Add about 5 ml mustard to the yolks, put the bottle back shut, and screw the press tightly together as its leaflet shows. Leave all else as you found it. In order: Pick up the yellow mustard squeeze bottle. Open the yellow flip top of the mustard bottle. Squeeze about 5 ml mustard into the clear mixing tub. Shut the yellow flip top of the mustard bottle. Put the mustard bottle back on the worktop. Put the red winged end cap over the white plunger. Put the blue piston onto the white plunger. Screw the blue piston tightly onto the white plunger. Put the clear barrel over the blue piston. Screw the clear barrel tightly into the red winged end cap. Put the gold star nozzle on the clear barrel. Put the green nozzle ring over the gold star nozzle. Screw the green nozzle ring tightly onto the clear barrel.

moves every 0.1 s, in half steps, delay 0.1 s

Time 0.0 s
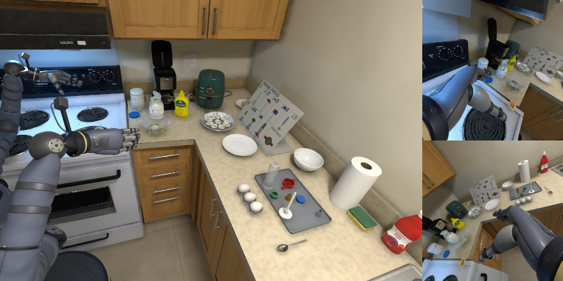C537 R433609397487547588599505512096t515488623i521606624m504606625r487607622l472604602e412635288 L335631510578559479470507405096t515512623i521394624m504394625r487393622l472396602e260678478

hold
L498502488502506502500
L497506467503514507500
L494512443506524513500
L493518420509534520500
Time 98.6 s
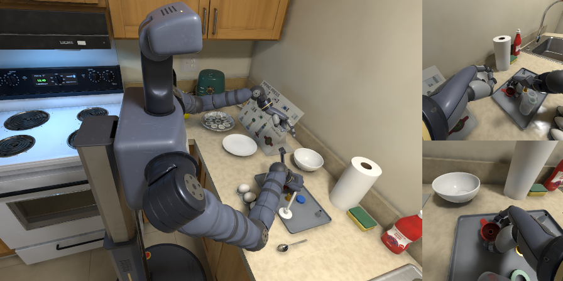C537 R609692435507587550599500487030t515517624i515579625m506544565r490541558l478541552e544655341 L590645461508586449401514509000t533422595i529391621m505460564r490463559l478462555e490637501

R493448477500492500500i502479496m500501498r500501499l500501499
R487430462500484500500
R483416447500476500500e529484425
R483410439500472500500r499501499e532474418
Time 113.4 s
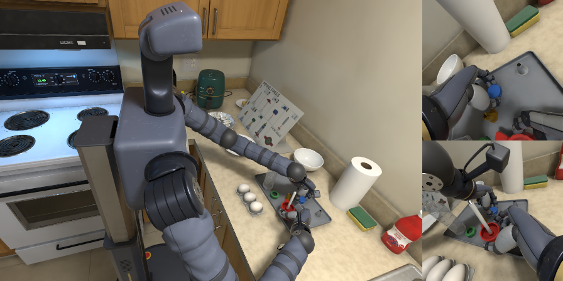C537 R596688392471556577593499536031t515515624i515577625m506545563r490542556l478542551e531658289 L618695412500600500411500454032t515476624i524429625m506428625r490460562l479461556e529646448

Lr500500497l500500498
Rt500521496r499501499 Lt501485497i499507499m500508498r500500497l500500498
L498488502t501487497i499506499l500499498
L496472501r500499498l500499498
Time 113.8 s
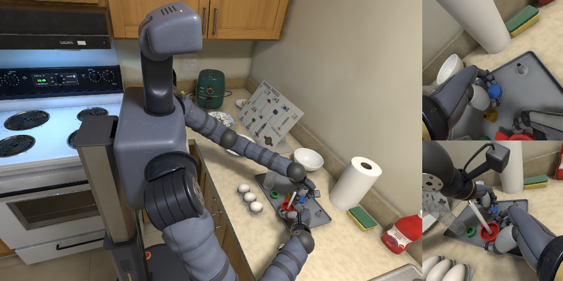C537 R596688392471556577593499536031t515515624i515577625m506545563r490543556l478542551e531658289 L618693412500600500411500454032t515476624i524430625m507428625r490460559l479459553e529646449

L487460508r500499498
L472452514498500500500
L453440517494500501500t502485497i498507499r499499499l500499499
L437426513490502503500t502483496i498508498m499509497e480500558
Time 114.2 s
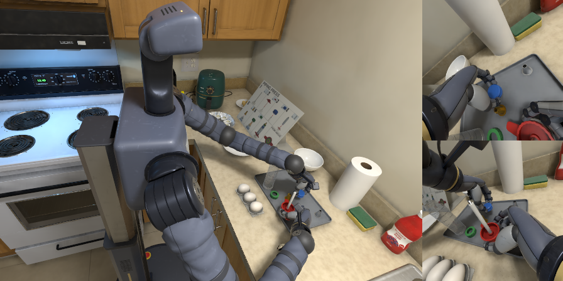C537 R596688392471556577593499536031t515515624i515577625m506545563r490543556l478542551e531658289 L612683415501600498411499454032t515476624i524430625m507428625r490459557l478459552e527646456

L441414491489504506500t502481495i498509498m499510497r499499499
L455406463490506511500i499510498r500498499e522470503
L466404443492506515500e545438496
L469406435493506517500e557412500
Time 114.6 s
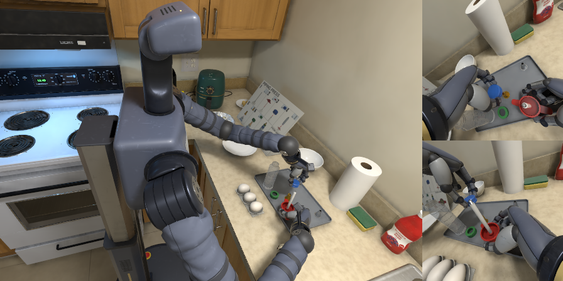C537 R596688392471556577593499536031t514515624i515577625m506545563r490543556l478542551e531658289 L601664408494599490410491457031t516476624i524430625m506429625r490457556l478458551e530640460

L469420433499504510500e555406494
L470438431506502501500e547412483
L479480447514498490500e534436475
L493522465519494482500e517470478
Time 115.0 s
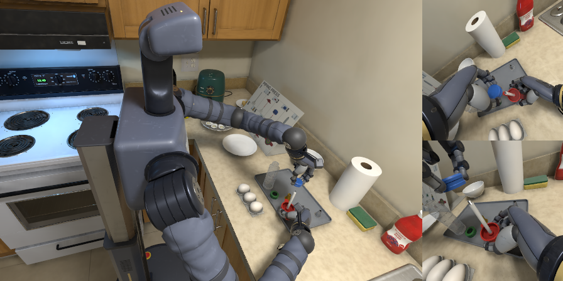C537 R596688392471556577593499536031t514515624i515577625m506545563r490543556l478542551e531658289 L595652395494600495410492458031t516476624i524430626m506429625r490457556l478458551e540622457

L500530484512496488500t501482496i499508498m500509498e508490487
Lt500487497i499506498m501507498e503496496
L500502502
L498500502500500500500
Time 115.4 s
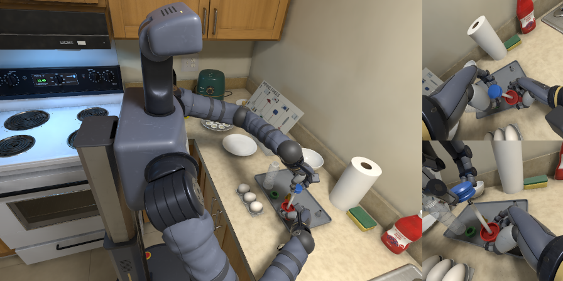C537 R596688392471556577593499536031t514515624i515577625m506545563r490543556l478542551e531658289 L595656393500600500410500456032t515477624i524430625m506429625r490457556l478458551e541621456

hold
R500502500 L500500498
R500504500 L501502496
R500506500 L500506498
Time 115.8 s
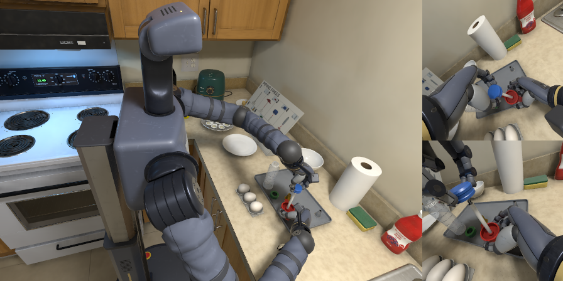C537 R596688392471556577593499536031t515515624i515577625m506545563r490543556l478542551e531658289 L595656393500600500410500456032t515477624i524430625m507429625r490457556l478458551e541621455

L498510498
L500512498
R498506500500500502500 L500514498
L500512500
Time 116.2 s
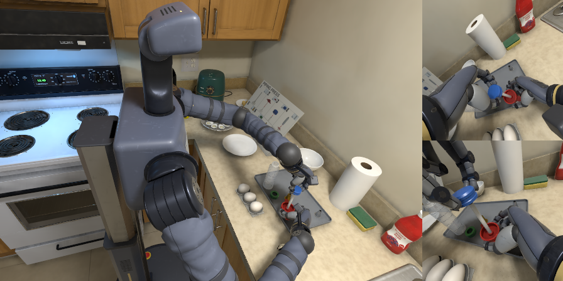C537 R596688392470556578593499536031t515515624i515577625m506545563r490543556l478542551e531658289 L595658392500600500410500456032t515477624i524430625m507429625r490457556l478458551e541622455

Lt501485496
Lt501483496i499507499m499508498
R500504500 Lt501481495i499508499m499509498
Lt501480494i499509498
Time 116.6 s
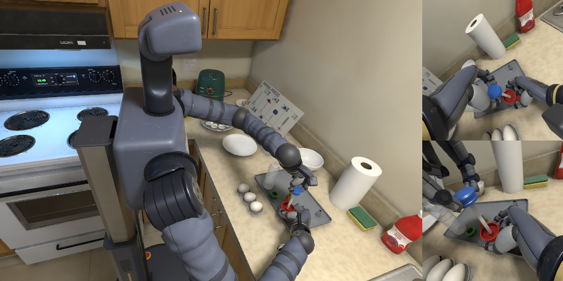C537 R596688392470556578593500536031t515515624i515577625m506545563r490543556l478542551e531658289 L595658392500600500410500456032t515476624i524430625m506429625r490457556l478458551e541622455

L502506500500502500500t501480495m500510497
L502506502500512500500
L500506502500522500500
L500506502500534502500
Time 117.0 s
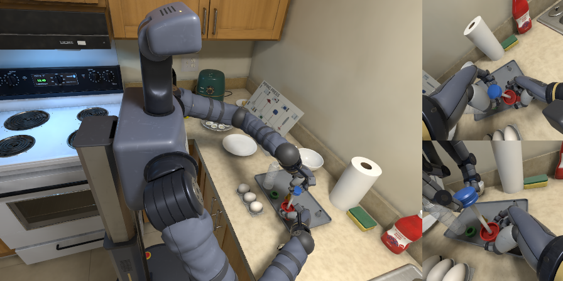C537 R596688392470556578593500536031t515515624i515577625m506545563r490543556l478542551e531658289 L595658392501600500407501464031t515476624i524431625m506429625r490457556l478458551e540622457

L500506502500542502500
L500504502500544500500e488492539
L500504500500544500500
L500506500500544502500
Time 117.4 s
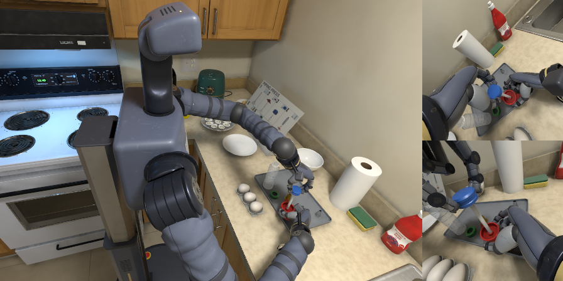C537 R596688392470556578593500536031t515515624i515577625m506545563r490543556l478542551e531658289 L594658392500600501400500499031t515476624i524431625m506429625r490457556l478458551e538621465

L502504502500542502500
L502504502500536500500
L502504502498528500500
hold
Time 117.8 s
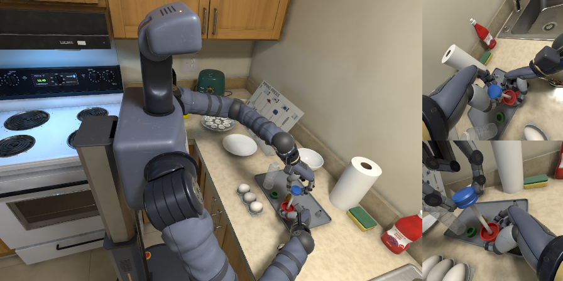C537 R596688392470556578593500536031t515515624i515577625m506545563r490543556l478542551e531658289 L594658392500600501402500521031t515476624i524431625m506429625r490457556l478458551e535620470

L500504500500504500500
hold
hold
L500504502500512502500
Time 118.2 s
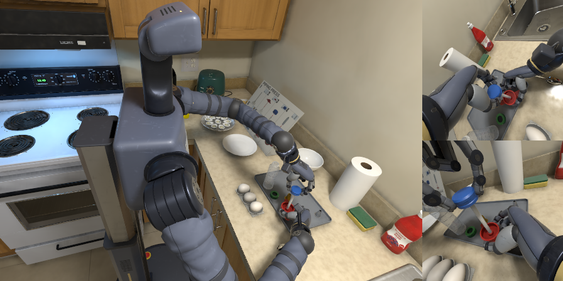C537 R596688392470556578593500536031t515515624i515577625m506545563r490543556l478542551e531658289 L594658392501600501403500523031t515476624i524431625m506429625r490457556l478458551e535620470

L500504502500524502500
L502504500500534500500e493490517
L502504500500540500500
L502504500500544500500
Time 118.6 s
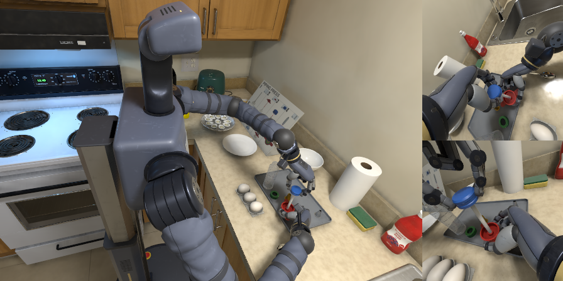C537 R596688392470556578593500536031t515515624i515577625m506545563r490543556l478542551e531658289 L594659392500600501411500545031t515476624i524431625m506429625r490457556l478458551e534618474

L504504503500544502500
L501504504500544502500
L499504504498544500500
L502504502498536500500
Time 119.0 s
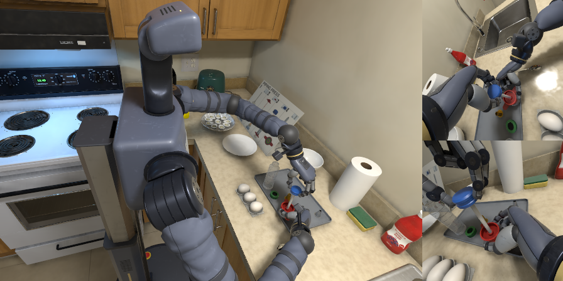C537 R596688392470556578593500536031t515515624i515577625m506545563r490543556l478542551e531658289 L594658393500600501430500572031t515476624i524431625m506429625r490457556l478458551e533618476

L502504500500528500500
L502504498500516500500
hold
hold
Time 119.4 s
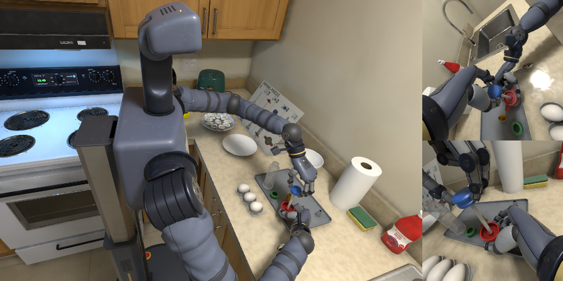C537 R596688392470556578593500536031t515515624i515577625m506545563r490543556l478542551e531658289 L594658393501600501440500580031t515476624i524431625m506429625r490457556l478458551e533618476

hold
L502504500500512500500
L502504498500524500500
L504506501500534502500
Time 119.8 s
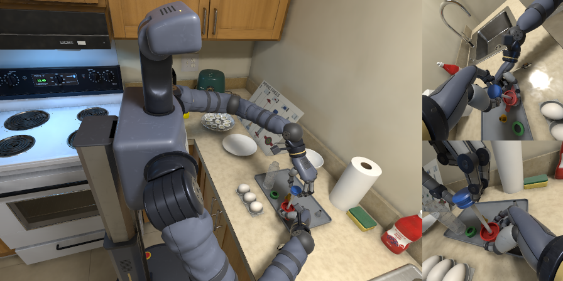C537 R596688392470556578593500536031t515515624i515577625m506545563r490543556l478542551e531658289 L594658392501600501447500585031t515476624i524431625m506429625r490457556l478458551e533618475

L504506503500540502500
L499506504500544500500
L498504502500544500500
L498504498500544500500t502480495m500509498
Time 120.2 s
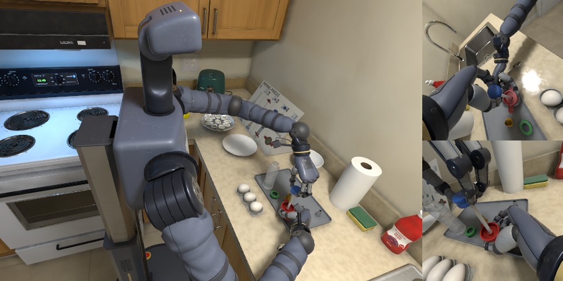C537 R596688392470556578593500536031t515515624i515577625m506545563r490543556l478542551e531658289 L594658393501600500476500597031t515476624i524431625m506429625r490457556l478458551e535618472

L500506498500544500500
L502504498500538502500
L502504500500528502500
L502506500500516500500e508494489
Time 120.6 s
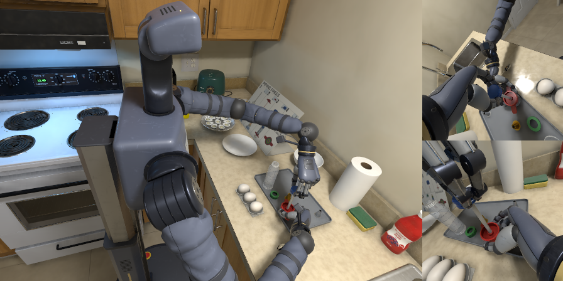C537 R596688392470556578593500536031t515515624i515577625m506545563r490543556l478542551e531658289 L594658393501600500505500600031t516476624i524431625m506429625r490457556l478458551e538618466

hold
hold
L502504500500504500500
L502504500502526500500
